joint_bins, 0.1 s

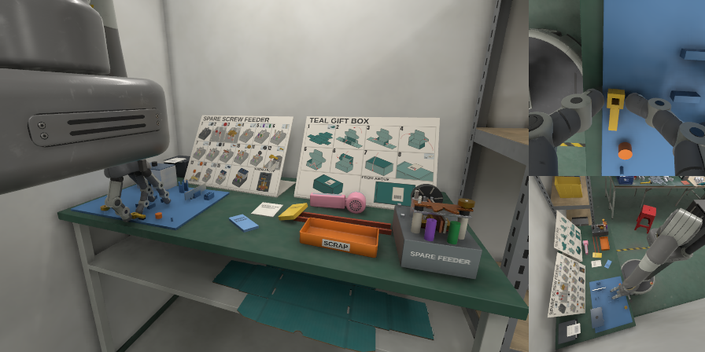R joints -44 50 -2 115 0 18 31, 399 315 830, 0 0 -100, 100 7 0, 22, tips 0 -26 176, 30 103 172, 0 19 177, -30 103 172. Torso joints 870. Base. Camera -99 -325 1130, 87 40 -27, 42 -91 -1

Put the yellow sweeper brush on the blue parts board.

128 128 128 128 128 128 128 60 128 128 128 128 131 126 128 129 128 128 131 126 128 128 128 128
